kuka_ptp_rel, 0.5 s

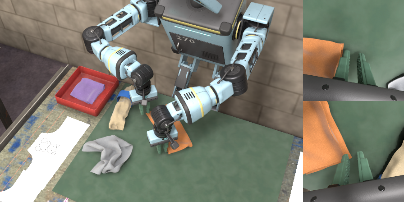R joints 112 28 -88 103 82 -87 32, 494 -82 886, 6 4 -100, 69 -72 2, 16. L joints 122 7 -107 51 104 -79 87, 644 74 883, 1 -1 -100, 70 -71 1, 16. Torso joints 393. Base. Camera 1405 446 2158, -58 -31 -75, -44 90 -3

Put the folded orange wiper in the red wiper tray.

R: PTP_REL {A1 2.59, A2 -1.32, A3 0.05, A4 -2.18, A5 2.80, A6 0.27, A7 -12.84}
R: GRIP(27.3)
L: PTP_REL {A1 3.27, A2 5.57, A3 -0.28, A4 10.73, A5 -0.65, A6 0.91, A7 -6.71}
L: GRIP(27.5)
